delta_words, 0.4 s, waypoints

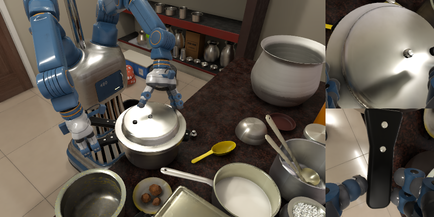R -228 534 474, 21 98 -7, 46 -16 -87, 28, tips 0 -26 114, 13 26 117, -17 24 117. L -8 493 622, -3 78 -63, -88 -31 -35, 115, tips 0 72 116, 15 -70 118, -15 -65 120. Camera 675, 0 64 77, 100 0 0

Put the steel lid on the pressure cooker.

R right 3 down 1 away 4 tipaway 0 close 15t500510496i502490496m501491496 L left 5 up 7 near 4 tipnear 1 tipleft 2 close 14t500500500i500500500m500533502
